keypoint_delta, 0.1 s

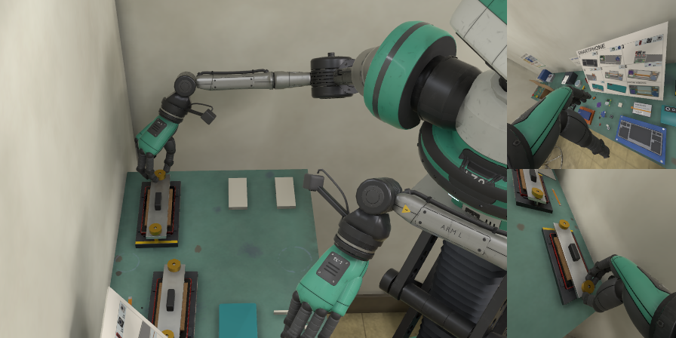R -215 1129 1242, -1 100 0, -73 0 -69, 22, tips 15 28 124, 24 66 126, 6 65 125, -10 40 66, -22 39 60. L 94 870 631, 0 100 0, 68 0 73, 96, tips 15 12 123, 21 -106 124, 4 -106 125, -13 -107 122, -28 -104 102. Base. Camera 1183, 0 67 74, 100 -1 0

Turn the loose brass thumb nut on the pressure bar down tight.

R502499500494501477505501519t500510497i499494498m500497498r500500497l501500498 L502499500499501500499501500 B500500500
